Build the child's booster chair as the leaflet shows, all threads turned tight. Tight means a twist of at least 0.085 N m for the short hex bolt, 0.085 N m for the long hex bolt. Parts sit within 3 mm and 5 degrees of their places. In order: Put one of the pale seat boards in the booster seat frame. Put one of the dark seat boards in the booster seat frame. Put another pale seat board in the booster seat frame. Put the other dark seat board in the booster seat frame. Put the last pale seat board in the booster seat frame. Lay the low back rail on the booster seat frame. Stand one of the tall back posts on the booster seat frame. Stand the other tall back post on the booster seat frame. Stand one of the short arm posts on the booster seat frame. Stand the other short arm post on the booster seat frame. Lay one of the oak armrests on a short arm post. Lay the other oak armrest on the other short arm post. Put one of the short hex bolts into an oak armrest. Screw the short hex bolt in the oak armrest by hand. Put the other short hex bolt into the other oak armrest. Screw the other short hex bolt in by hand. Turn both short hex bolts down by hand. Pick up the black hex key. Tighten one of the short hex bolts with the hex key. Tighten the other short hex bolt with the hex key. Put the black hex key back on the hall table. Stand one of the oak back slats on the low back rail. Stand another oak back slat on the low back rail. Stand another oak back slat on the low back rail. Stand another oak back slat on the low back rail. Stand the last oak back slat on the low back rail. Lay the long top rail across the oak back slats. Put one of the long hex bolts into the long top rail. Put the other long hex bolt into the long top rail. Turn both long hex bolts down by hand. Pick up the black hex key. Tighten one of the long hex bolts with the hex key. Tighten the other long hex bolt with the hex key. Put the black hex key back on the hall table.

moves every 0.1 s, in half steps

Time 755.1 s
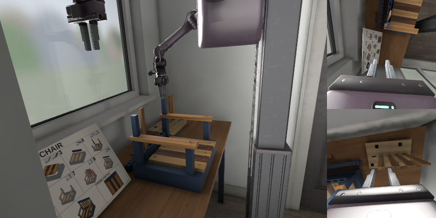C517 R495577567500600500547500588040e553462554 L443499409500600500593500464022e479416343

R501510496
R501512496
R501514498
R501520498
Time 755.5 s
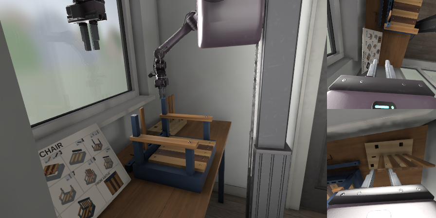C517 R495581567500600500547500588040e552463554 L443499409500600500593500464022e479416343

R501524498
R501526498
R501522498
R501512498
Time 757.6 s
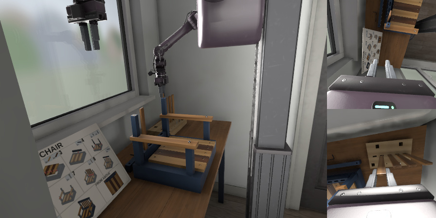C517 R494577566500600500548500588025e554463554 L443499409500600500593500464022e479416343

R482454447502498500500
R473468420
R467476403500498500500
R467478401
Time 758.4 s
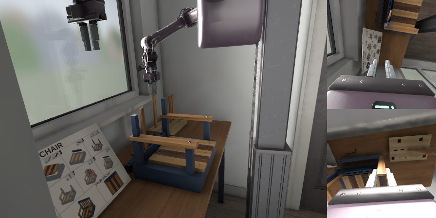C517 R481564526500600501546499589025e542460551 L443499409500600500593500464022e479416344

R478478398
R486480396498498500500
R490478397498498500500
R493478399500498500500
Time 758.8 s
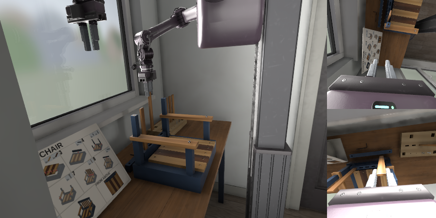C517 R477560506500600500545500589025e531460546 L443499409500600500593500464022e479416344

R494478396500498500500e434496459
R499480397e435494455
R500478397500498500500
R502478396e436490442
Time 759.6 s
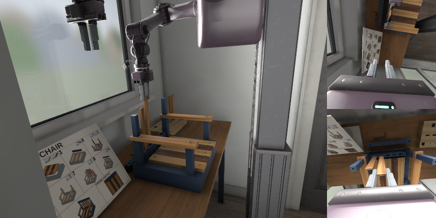C517 R476557464500600500542500591025e506458525 L443499408500600501593500464022e479416344

R503532497500500500500
R503514503
hold
hold
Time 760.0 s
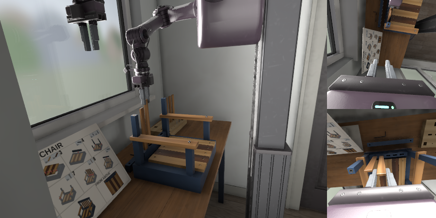C517 R476560464500600500542500591025e505461524 L443499409500600500593500464022e479416343

hold
hold
hold
R503498503
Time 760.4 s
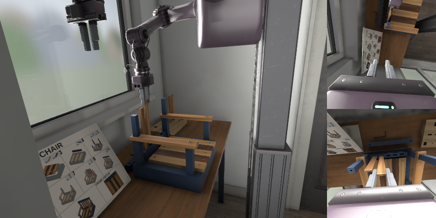C517 R476560464500600500542500591025e505461524 L443499409500600501593500464022e479416343

hold
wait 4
R502500501
hold
hold
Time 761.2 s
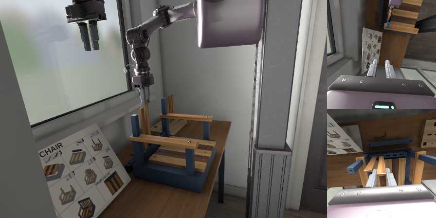C517 R476560464500600500542500591025e505461524 L443499409500600500593500464022e479416343

R504498501
R504500501
R504504501
R504508501
R504508501
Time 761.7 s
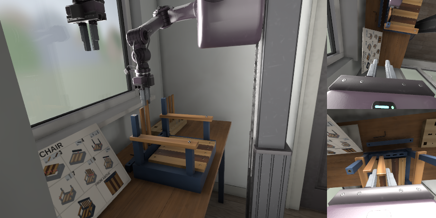C517 R476562464500600500542500591025e505461524 L443499409500600500593500464022e479416343

R502508501
R502508501
R502510501
R502510501
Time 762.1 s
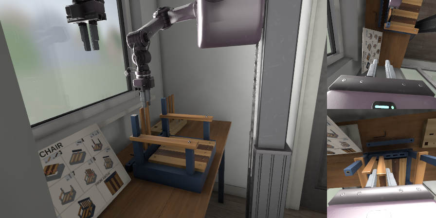C517 R476564464500600500542500591025e505462524 L443499409500600500593500464022e479416343

R504508501
R504508501
R504508501
R502508501
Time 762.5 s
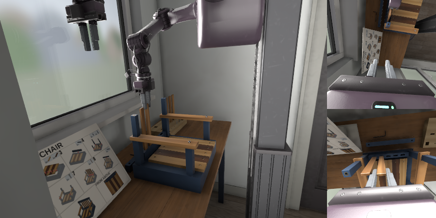C517 R476566464500600500542500591025e505464524 L443499409500600500593500464022e479416343

R502510500
R502510500
R502506501
hold
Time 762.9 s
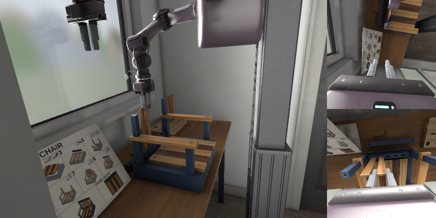C517 R476567464500600500542500591025e505465523 L443499409500600501593500464022e479416343

R504504501
hold
R502498501
R502496501
hold
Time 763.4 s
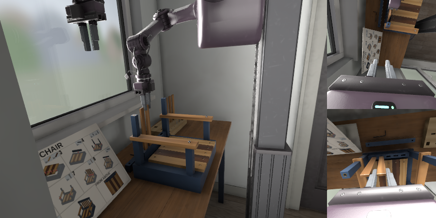C517 R476567464500600500542500591025e505465524 L443499409500600500593500464022e479416344

hold
hold
hold
R502498501500500500510
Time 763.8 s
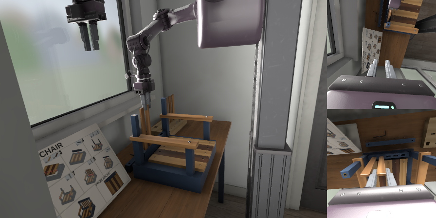C517 R476567464500600500542500591025e505465524 L443499409500600500593500464022e479416343

R502496501500500500509
hold
hold
hold
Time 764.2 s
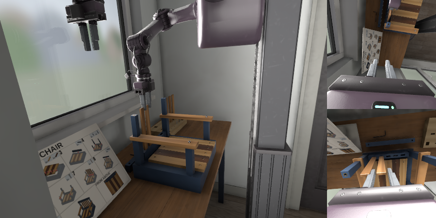C517 R476567465500600500542500591035e505464524 L443499409500600501593500464022e479416343

R502488500
R502468500
R503454505
R508448515
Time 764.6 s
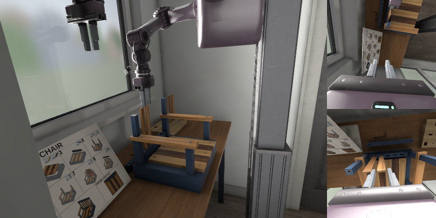C517 R476561465500600500542500591034e506461525 L443499409500600500593500464022e479416343

R513462542
R519486576
R523504597500502500500
R524510603
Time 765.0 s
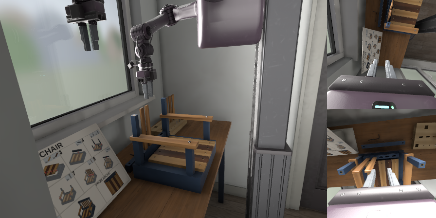C517 R479557479500600500543500590034e516458536 L443499409500600501593500464022e479416343

R524512603e570494554
R522510604e570492548
R523510599500502500500e571496542
R523510599e569498536
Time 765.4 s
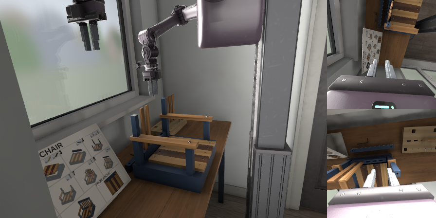C517 R484559502500600500544500590034e533457548 L443499409500600500593500464022e479416343

R521510600
R522510602
R524510601502502500500
R524510601
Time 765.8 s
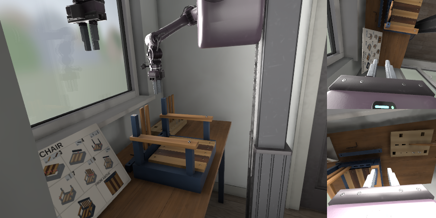C517 R489562525500600500544500590034e548457553 L443499409500600500593500464022e479416343

R523510599500502502500
R523510599
R523510599500502500500
R521510600
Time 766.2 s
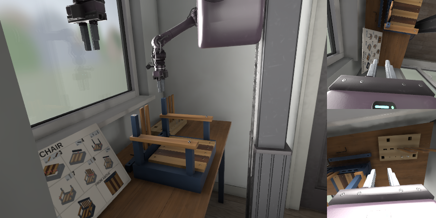C517 R494565548500600499546501589034e559459555 L443499409500600500593500464022e479416344

R521510598
R521508598502502500500
R522514594
R519524584
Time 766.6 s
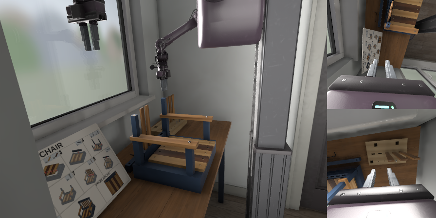C517 R499568570500600500547500588034e562460555 L443499409500600500593500464022e479416344

R514532556
R506536523
R500528502
hold
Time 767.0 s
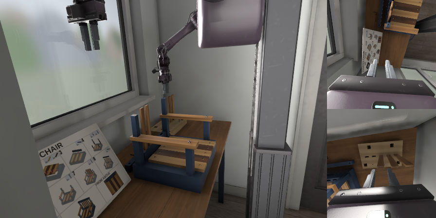C517 R501575578500600500547500589034e558463555 L443499409500600500593500464022e479416343

hold
hold
R503498497
hold
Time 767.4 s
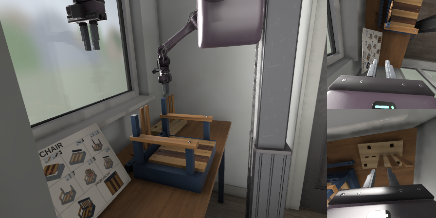C517 R501575578500600500547500588034e558463555 L443499409500600500593500464022e479416343

hold
R501498496
hold
hold
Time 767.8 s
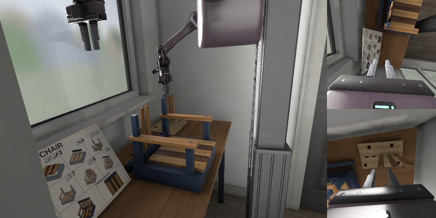C517 R501576578500600500547500588034e558463555 L443499409500600500593500464022e479416343

hold
hold
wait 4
R501502496500502502506
R501508496
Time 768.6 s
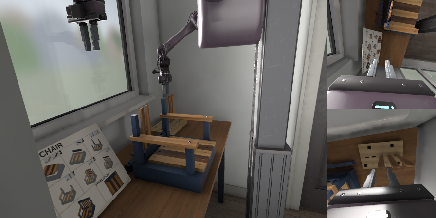C517 R501576578499600500547500588034e558463555 L443499409500600500593500464022e479416343

R501510496500500500500
R501512496
R501514496
R501514496
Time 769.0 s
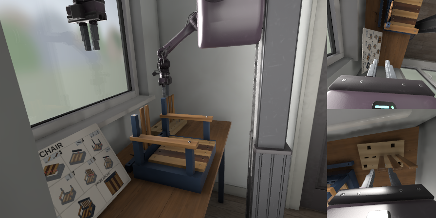C517 R500580577500600500547500588040e556464554 L443499409500600500593500464022e479416343

R501518498
R503524497
R501526498
R503522497
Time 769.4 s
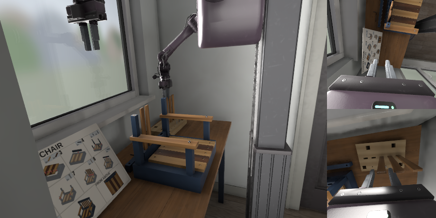C517 R500585578500600500547500588040e554467554 L443499409500600500593500464022e479416343

R501512496
hold
hold
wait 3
R500496500
